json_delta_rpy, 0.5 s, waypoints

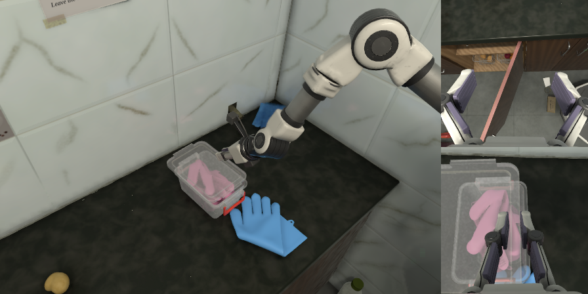R 652 -462 1009, 50 -50 -70, -71 -71 0, 15. L 616 313 1181, 51 -54 -67, -79 -61 -11, 96. Camera 678 226 1705, -2 -72 -70, -100 -1 3

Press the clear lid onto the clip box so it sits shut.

{"right": {"position": {"x": -12.7, "y": -18.2, "z": -1.7}, "rotation": {"roll": -0.2, "pitch": 0.3, "yaw": 0.3}, "grip": 0.00}, "left": {"position": {"x": 0.5, "y": 0.2, "z": -0.3}, "rotation": {"roll": 0.1, "pitch": 0.0, "yaw": 0.1}}}
